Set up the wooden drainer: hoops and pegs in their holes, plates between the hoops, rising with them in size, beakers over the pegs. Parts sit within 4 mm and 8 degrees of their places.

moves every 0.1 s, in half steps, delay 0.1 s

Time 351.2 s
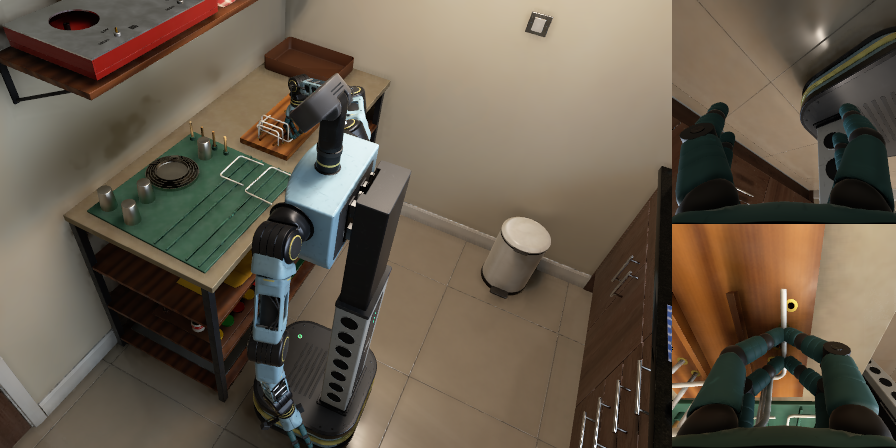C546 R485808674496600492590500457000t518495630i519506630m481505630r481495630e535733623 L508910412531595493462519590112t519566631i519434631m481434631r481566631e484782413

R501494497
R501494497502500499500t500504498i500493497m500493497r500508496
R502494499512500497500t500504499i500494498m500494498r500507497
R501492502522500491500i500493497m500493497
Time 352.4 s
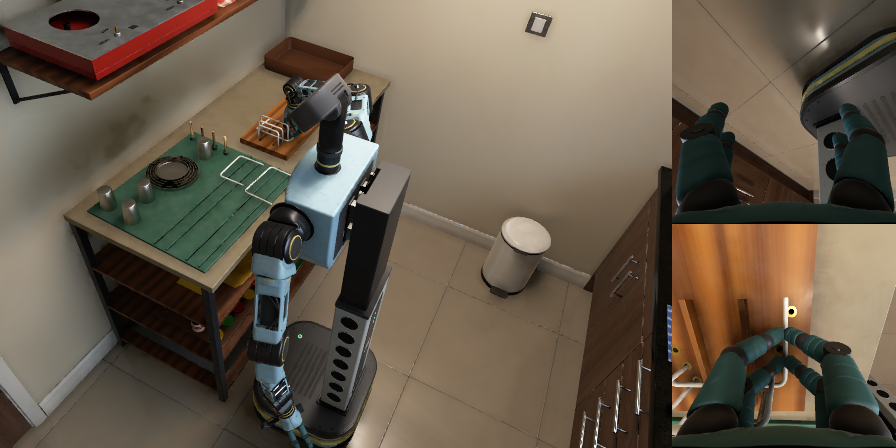C546 R486806676505599511590501457000t518494631i519507631m481507631r481494631e540730623 L508910412531595493462519590112t519566631i519434631m481434631r481566631e484782413

hold
Rt500502499
Rt500499499i500500499m500499499r500500499
Rt500494500i500505500m500505500r500494500
Rt500491500i500508500m500509500r500490500
Rt500493501m500508501
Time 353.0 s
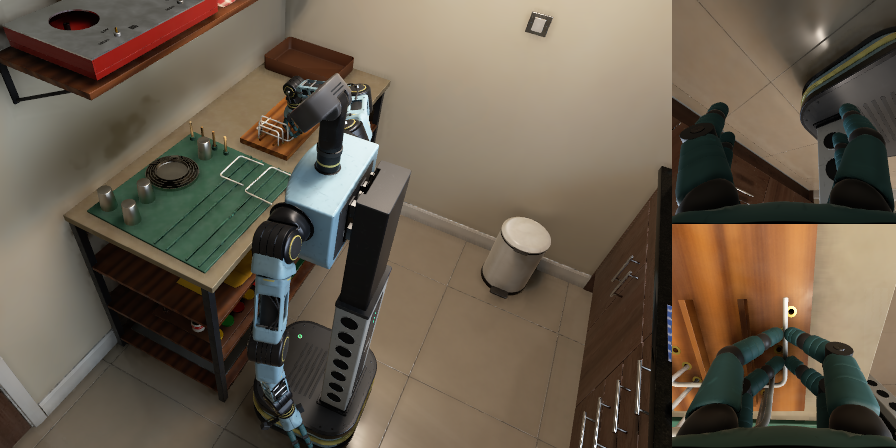C546 R486806676505599511590501457006t518488631i519511630m481511630r481490631e540730623 L508910412531595493462519590112t519566631i519434631m481434631r481566631e484782413

Ri500505501
Rm500502500
hold
hold
Ri500499500m500499500r500501500
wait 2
R501500497
R501502497
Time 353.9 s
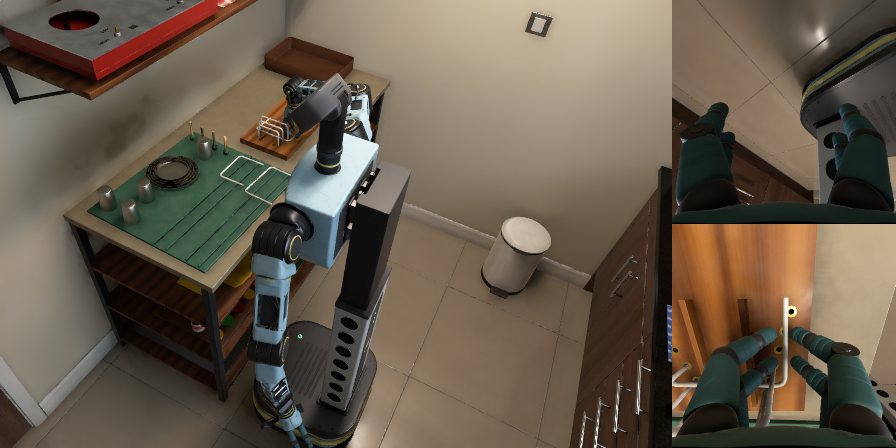C546 R486806676505599511590501457013t518485631i519514631m481515631r481485631e540730623 L508910412531595493462519590112t519566631i519434631m481434631r481566631e484782413

R503506496499500498500
R503508496
R503508496
R501506497
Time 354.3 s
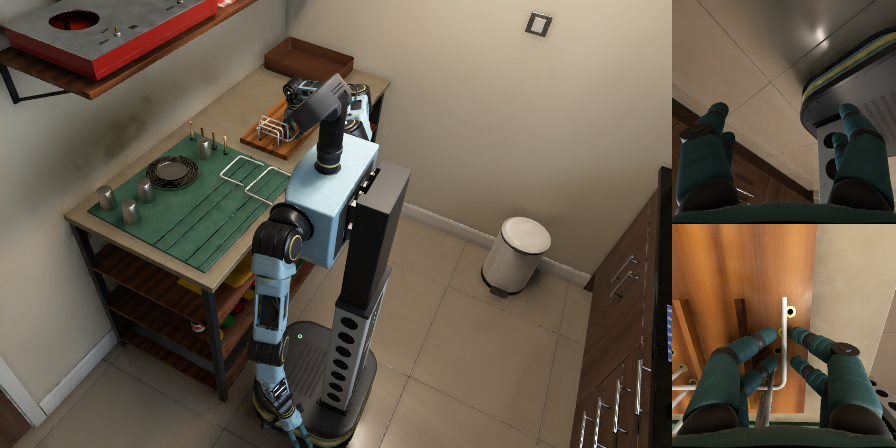C546 R486808675505599510590500457013t518485631i519514631m481515631r481485631e539731623 L508910412531595493462519590112t519566631i519434631m481434631r481566631e484782413

R501504497
hold
hold
R501500497
hold
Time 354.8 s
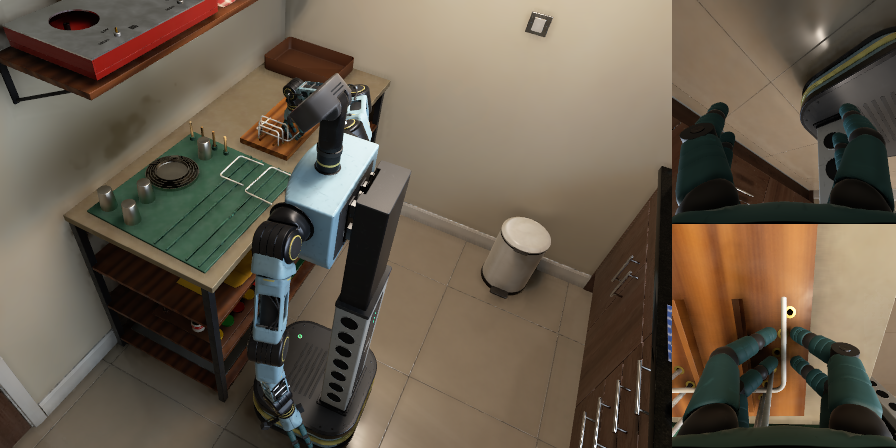C546 R486809675505599510590500457013t518485631i519514631m481515631r481485631e539731623 L508910412531595493462519590112t519566631i519434631m481434631r481566631e484782413

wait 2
Rt500506500i500495500m500496500r500504500
hold
Rt500506500i500495500m500495500r500504500
Rt500506500i500495500m500495500r500504500
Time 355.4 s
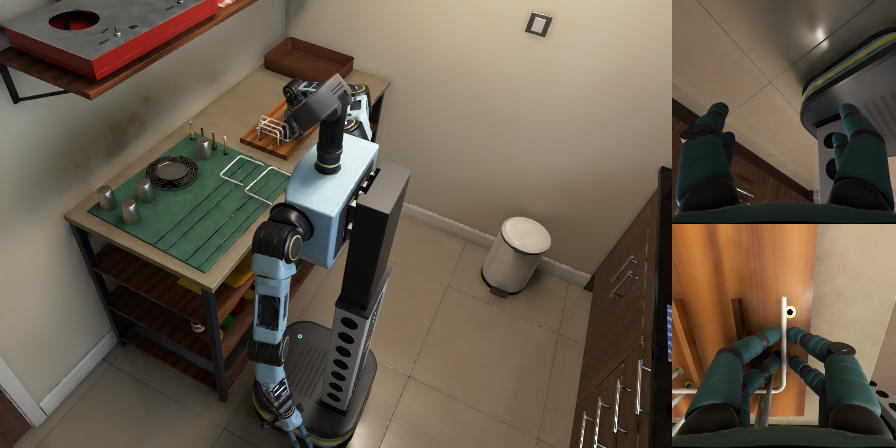C546 R486809675505599510590500457003t518491631i519510631m481511631r481489631e539731623 L508910412531595493462519590112t519566631i519434631m481434631r481566631e484782413

Rt500505500i500495500m500495500r500504500
Ri500495500m500498500r500502500
Rt500503498i500495498m500495498r500505498
Rt500507496i500489494m500488494r500512494
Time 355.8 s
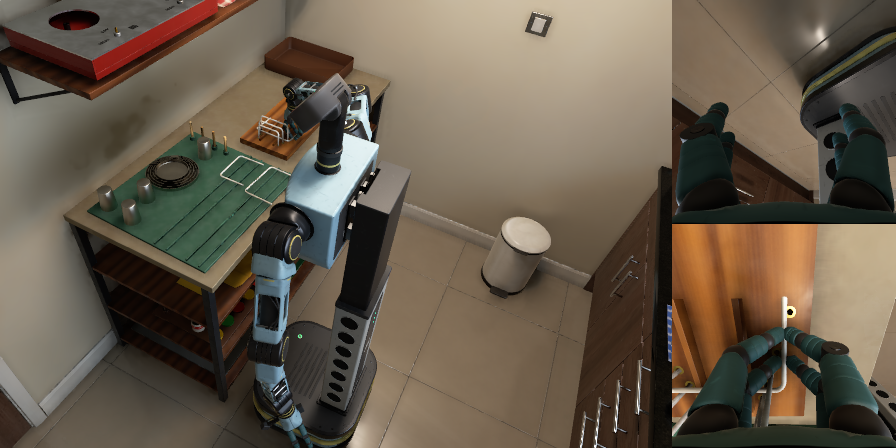C546 R486809675505599510590500457000t518496630i519505631m481508631r481491631e539731623 L508910412531595493462519590112t519566631i519434631m481434631r481566631e484782413

Rt500510494i500485491m500482491r500518491
Ri500485491m500483491
Rr500516492
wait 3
R501498502
R502498504
R504498505
R504498505
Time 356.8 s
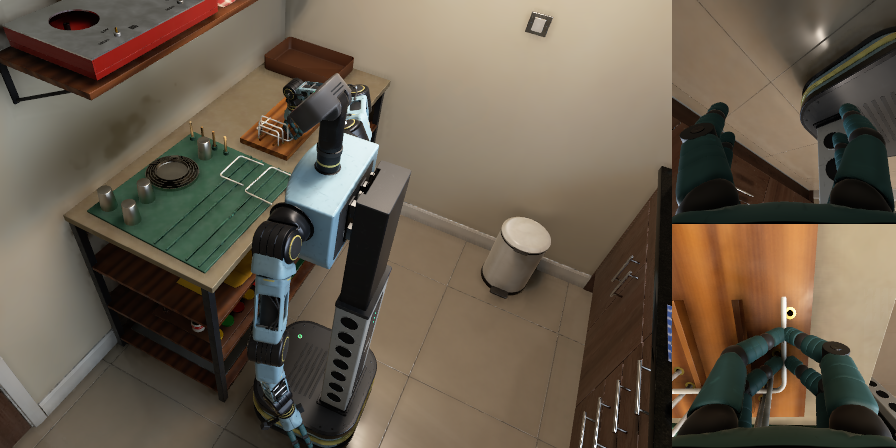C546 R486809676505599510590500457000t518495630i519506631m481508631r481491630e539731623 L508910412531595493462519590112t519566631i519434631m481434631r481566631e484782413

R505498506
R505498506
R505498506
hold
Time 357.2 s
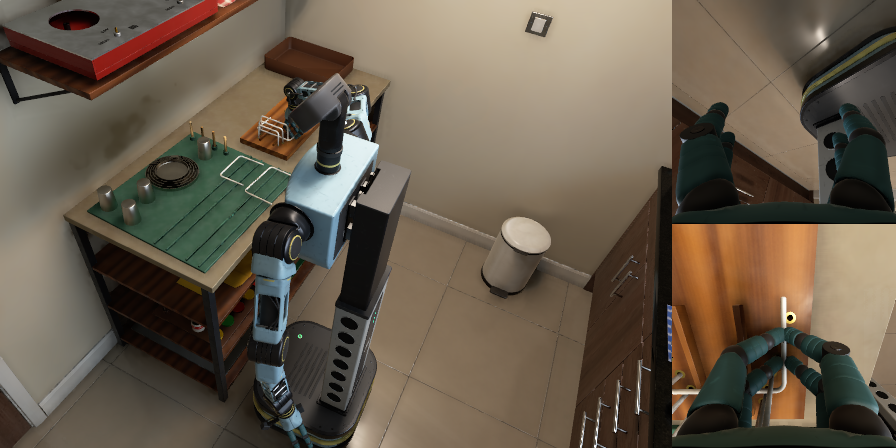C546 R487809677505599510590500457000t518495630i519506631m481508631r481491630e539731623 L508910412531595493462519590112t519566631i519434631m481434631r481566631e484782413

hold
hold
hold
hold
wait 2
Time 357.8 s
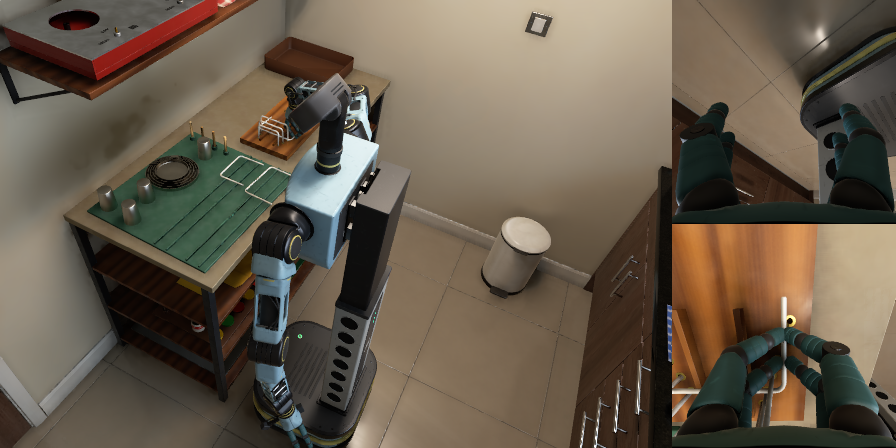C546 R487809677505599510590500457000t518495630i519506631m481508631r481491631e539731623 L508910412531595493462519590112t519566631i519434631m481434631r481566631e484782413

Rt500508496i500486493m500486493r500514493
Rt500501499i500495497m500494497r500506497
Rt500493501i500505500m500503500r500497500
Rt500490501i500510501m500506500r500494500
Rm500507500
Rr500496501
Rm500502500
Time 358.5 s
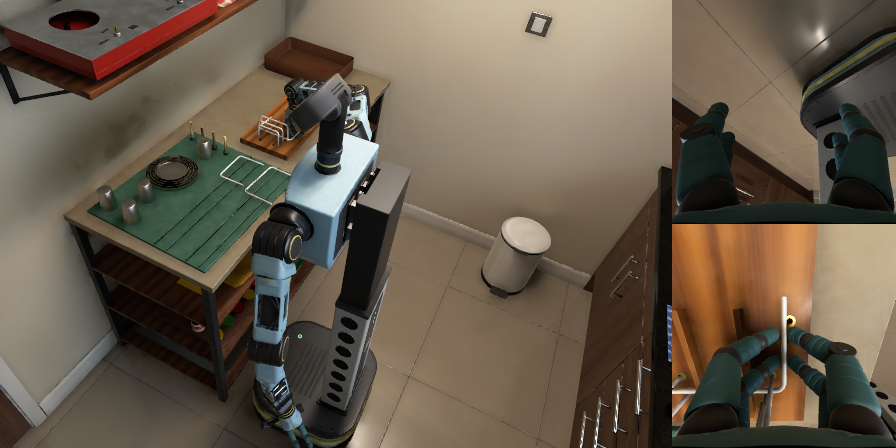C546 R487809677505599510590500457011t518486631i519513631m481514631r481486631e539731623 L508910412531595493462519590112t519566631i519434631m481434631r481566631e484782413

hold
Rr500501500
Rr500501500
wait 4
R501498497496500502500
R499498494491500504500
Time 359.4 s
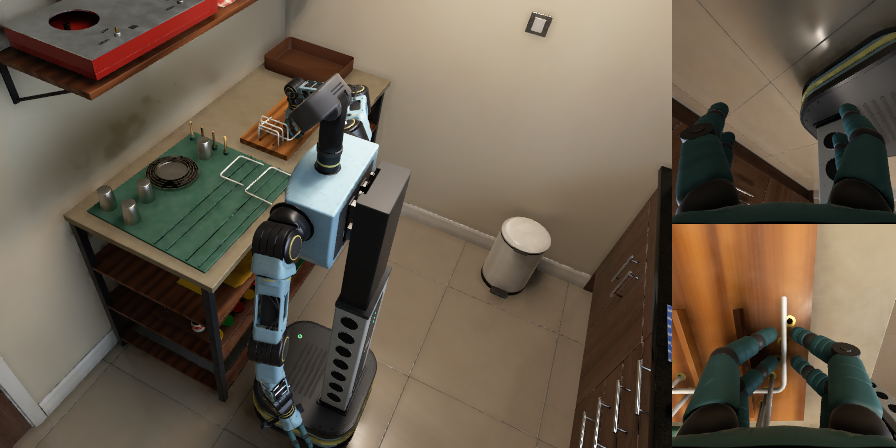C546 R487809677505599509590500457013t518485631i519515631m481515631r481485631e538732623 L508910412531595493462519590112t519566631i519434631m481434631r481566631e484782413

R496496491484500508500
R494496487480500510500
R496498487478500511500
R496498487477500511500
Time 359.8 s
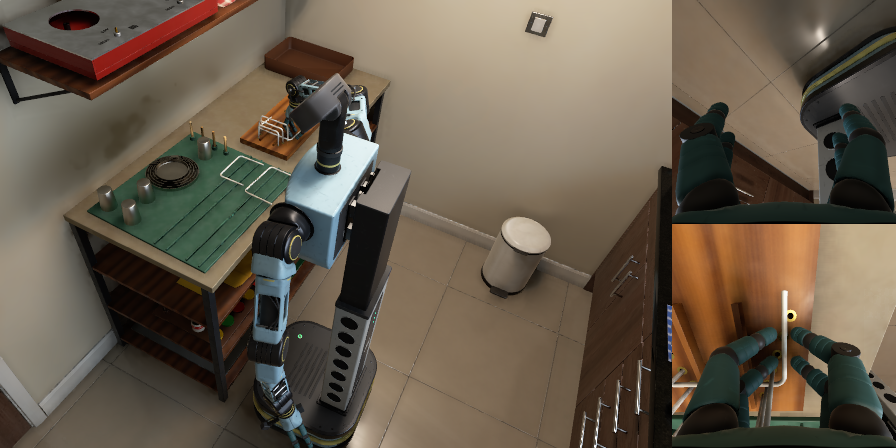C546 R486809676500600498590500457013t518485631i519515631m481515631r481485631e537732623 L508910412531595493462519590112t519566631i519434631m481434631r481566631e484782413

R497498488480500510500
R498500492
hold
R500502496
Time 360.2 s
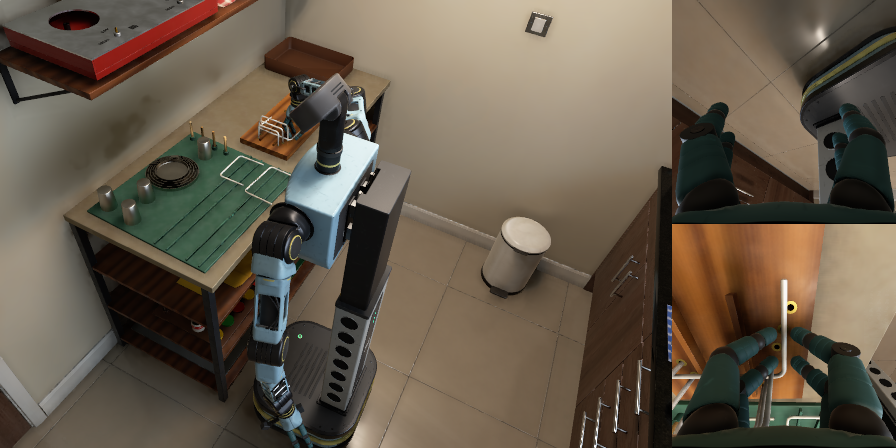C546 R486809674496600491590500457013t518485631i519515631m481515631r481485631e535733623 L508910412531595493462519590112t519566631i519434631m481434631r481566631e484782413

hold
hold
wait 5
Rt500505500i500495500m500496500r500506500
hold
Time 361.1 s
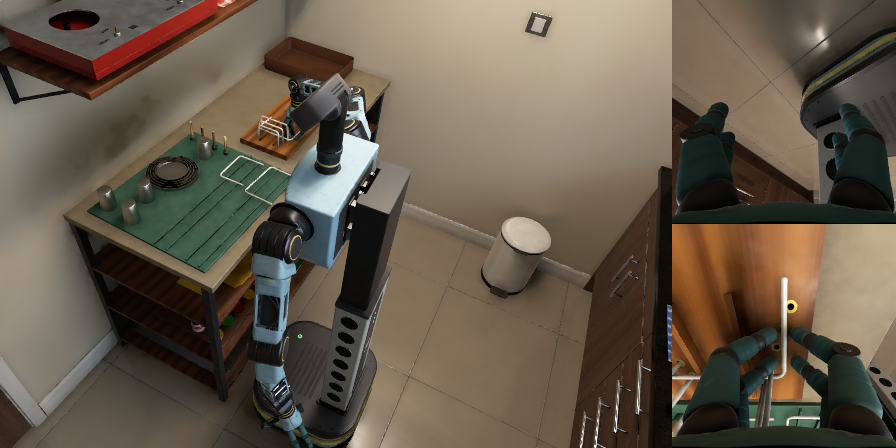C546 R486809674496600491590500457011t518486631i519514631m481514631r481487631e535733623 L508910412531595493462519590112t519566631i519434631m481434631r481566631e484782413

Rt500505500i500495500m500496501r500506500
Rt500505500i500495500m500496501r500506500
Rt500505500i500499500m500495500r500501499
Rt500501500i500498499m500498499r500503499
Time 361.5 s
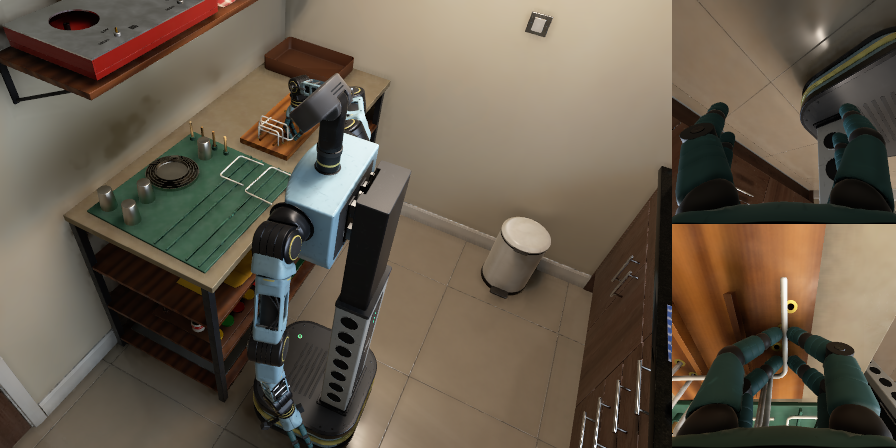C546 R486809674496600491590500457003t518492632i519511632m481511632r481491632e535733623 L508910412531595493462519590112t519566631i519434631m481434631r481566631e484782413

Rt500509495i500485492m500486492r500516492
Rt500517490i500472484m500474485r500527484
Rt500521487i500466478m500468479r500533477
Ri500467478
Rt500516491i500473482m500474482r500527481
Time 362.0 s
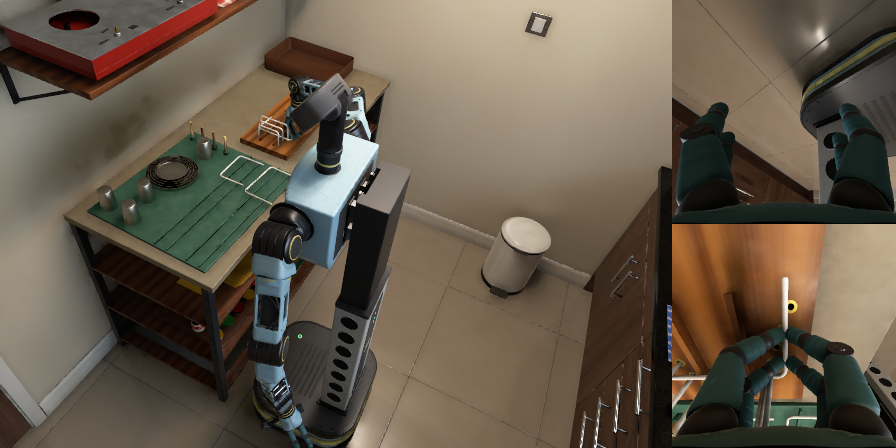C546 R486809674496600491590500457000t518497628i519505629m481505629r481497629e535733623 L508910412531595493462519590112t519566631i519434631m481434631r481566631e484782413

Ri500473482m500473482
R500500500t500516490i500472480m500472481r500528480
Rt500517490
Ri500471480
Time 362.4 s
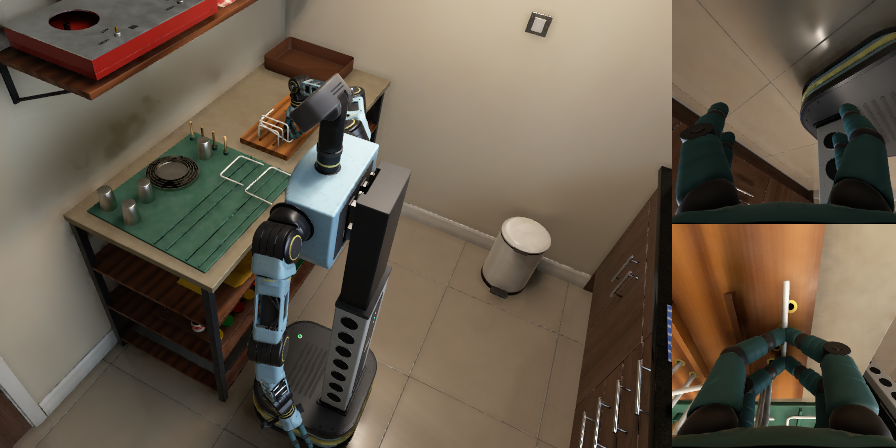C546 R486809674496600491590500457000t518496629i519506630m481506630r481496630e535733623 L508910412531595493462519590112t519566631i519434631m481434631r481566631e484782413

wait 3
R501496497t500515491i500474483m500475484r500525483
R501494497t500513493i500477486m500478487r500522486
R501490497t500511495i500479488m500480489r500520488
R501488497t500510495i500481489m500482490r500519489
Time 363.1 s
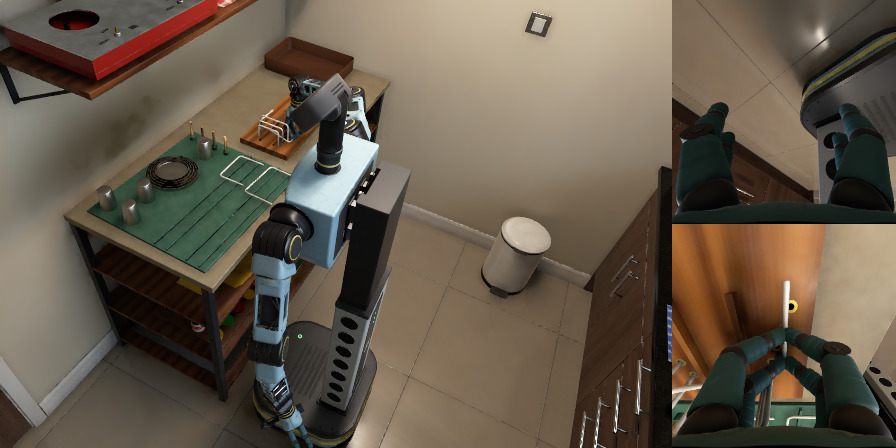C546 R486808674496600491590500457000t518496629i519506630m481506630r481496630e535733623 L508910412531595493462519590112t519566631i519434631m481434631r481566631e484782413

R501488497i500482490r500518490
R501486497t500509495i500483490m500483491r500517490
R501486497t500509496i500483491m500484492r500517491
R502484499i500484491r500516491
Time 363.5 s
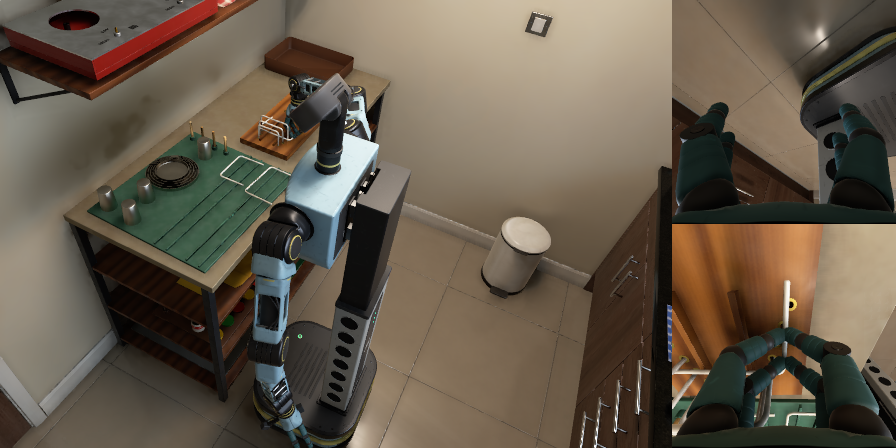C546 R486807674496600491590500457000t518495629i519506630m481506630r481496630e536732623 L508910412531595493462519590112t519566631i519434631m481434631r481566631e484782413

hold
Rt500509496i500484492m500485492
hold
Rt500506497i500488494m500488494r500512494
